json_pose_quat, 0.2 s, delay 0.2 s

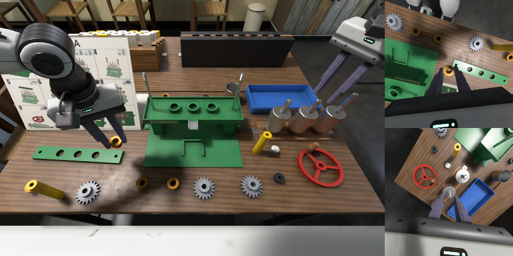R 481 -368 189, 0 0 -100, 86 50 0, 32. L 376 214 113, 0 0 -100, -41 91 0, 33. Base. Head 0 55. Camera 142 0 509, 57 0 -82, 0 -100 0
{"right": {"position": [0.481, -0.368, 0.189], "rotation": [0.002, -0.498, -0.867, 0.000], "gripper": 0.032}, "left": {"position": [0.376, 0.214, 0.113], "rotation": [0.000, -0.209, 0.978, 0.002], "gripper": 0.033}, "base": [0.000, 0.000, 0.000], "head": [0.000, 0.961]}

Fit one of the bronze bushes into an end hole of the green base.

{"left": {"position": [0.438, 0.138, 0.163], "rotation": [0.000, -0.382, 0.924, -0.002], "gripper": 0.000}}
